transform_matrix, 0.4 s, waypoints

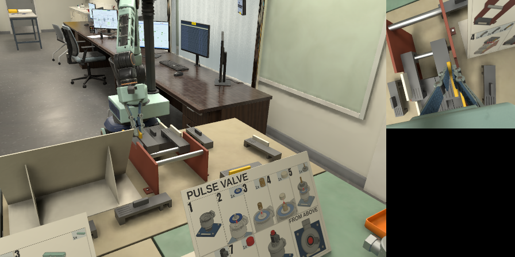R 424 -126 1018, 31 3 -95, 1 -100 -3, 10. Base. Camera 1519 -496 1557, -79 45 -42, 49 87 2
matrix: 0.951 0.008 0.308 0.424 -0.001 -1.000 0.027 -0.126 0.308 -0.026 -0.951 1.018; gripper: 0.010
base: 0.000 0.000 0.000

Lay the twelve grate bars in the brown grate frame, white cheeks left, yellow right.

matrix: 0.949 0.009 0.315 0.424 -0.005 -0.999 0.044 -0.131 0.315 -0.044 -0.948 1.011; gripper: 0.000
